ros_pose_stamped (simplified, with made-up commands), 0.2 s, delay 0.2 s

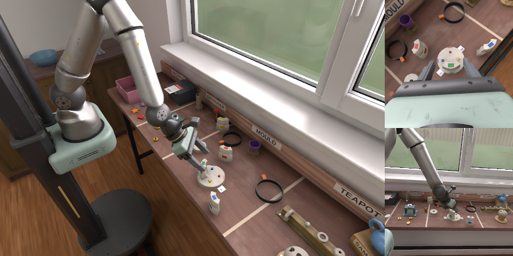R 336 -413 91, 43 -43 -79, -71 -70 0, 71. Base. Camera 19 -872 689, 40 66 -63, 83 -56 -5
pose: {position: {x: 0.3356, y: -0.4127, z: 0.0910}, orientation: {x: 0.874, y: -0.365, z: 0.296, w: 0.122}}
gripper: {position: 0.0705}
base: {forward: 0.0000, left: 0.0000, turn_left: 0.000}

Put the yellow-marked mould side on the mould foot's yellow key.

pose: {position: {x: 0.3928, y: -0.3718, z: 0.1351}, orientation: {x: 0.861, y: -0.358, z: 0.333, w: 0.138}}
gripper: {position: 0.0335}
base: {forward: 0.0000, left: -0.0001, turn_left: 0.000}
